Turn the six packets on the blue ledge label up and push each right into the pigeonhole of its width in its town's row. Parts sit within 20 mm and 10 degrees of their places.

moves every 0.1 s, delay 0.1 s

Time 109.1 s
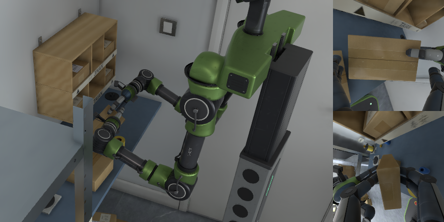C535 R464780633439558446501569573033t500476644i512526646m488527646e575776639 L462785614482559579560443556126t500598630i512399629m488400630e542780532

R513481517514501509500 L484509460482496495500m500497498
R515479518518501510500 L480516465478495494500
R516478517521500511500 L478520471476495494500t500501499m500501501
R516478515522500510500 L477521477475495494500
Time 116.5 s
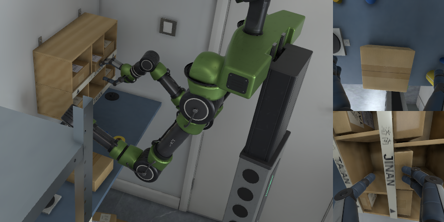C535 R449749668406517529483402505058t500462645i512537646m488537646e566774635 L436804591492600499538504592126t500602628i512397628m488399629e512772544

hold
hold
hold
hold
R508499498t500491500i500509500m500509500 L501505499t500499501i500501501m500501501
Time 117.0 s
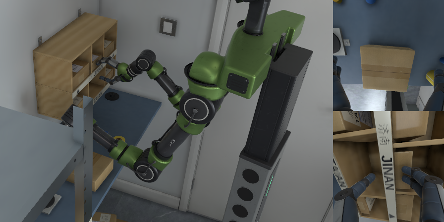C535 R448749669406517529483402505058t500462645i512537646m488537646e565773636 L437804591492600500538504592126t500602628i512397628m488399629e512772544

R516498496t500483500i500518500m500520500 L500511499t500494505i500505504m500505504
R526497493498501500500t500477500i500524500m500524500 L500520498499499500500t500496503i500504503m500504503
R532497490495503500500i500517500m500517500 L500527497t500495504i500504503m500504503
R529498490491505501500 L500531497499499500500t500486509i500511507m500511507
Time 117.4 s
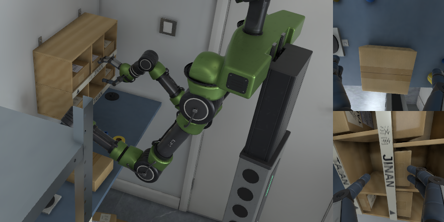C535 R453749667406518529483402506096t500443646i512556647m488557647e569775635 L436808590492600499538504592126t500597631i512401631m488402632e513773544

R522500491487506501500m500502500 L500531497t500499500i500500499m500500499
R514501494487506501500 L500525498t500492505i500506504m500506504
R508501496489505500500 L500517499t500507494i500497497m500495496
L501509499500500500500
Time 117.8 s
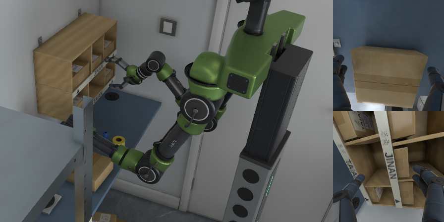C535 R459749664408521533485403520106t500438645i512561647m488561647e572776634 L436818590492600498537505593126t500591636i512406635m488408635e514773543

R502500499 Lt500507495m500496497
Lt500503498
L501499500
hold
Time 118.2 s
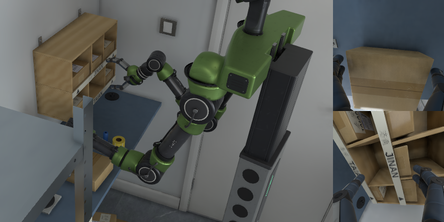C535 R460749664409522534485404524106t500437645i512561647m488561647e572776634 L436819589492600498537505593126t500597631i512405633m488404632e514773543

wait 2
Lt500495503i500505503m500504502
Lt500488509i500512509m500512508
Lt500488509i500512509m500512508
Lt500497502i500512508m500511507
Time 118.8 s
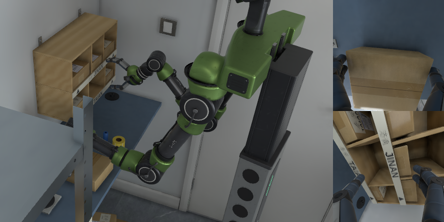C535 R460749664409522534486404524106t500437645i512561647m488561647e572776634 L436819590492600498537505593126t500592635i512411638m488411637e514773543

Lt500493504i500507503m500504502
Lt500481509i500515507m500513506
Lt500468513i500524509m500521509
Lt500465513i500527510m500524509
Lm500525509
Li500528511
Lm500525510
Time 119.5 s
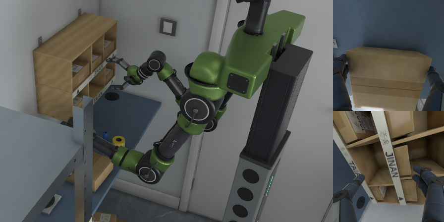C535 R460749664409522534486404524106t500437645i512561647m488561647e572776634 L436819590492600499537504593126t500589637i512412638m488412637e514773543

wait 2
L502500499500499502500
L503497498501499504500
L505493496502498508500
L507488494503497512500
